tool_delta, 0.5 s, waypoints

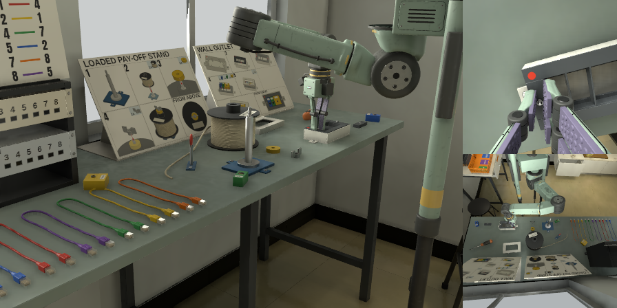R 274 410 1585, 0 100 0, 82 0 58, 7. Base. Camera 464, 0 31 95, 100 -1 0

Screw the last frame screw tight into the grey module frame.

R497506505500500617493 B500500500
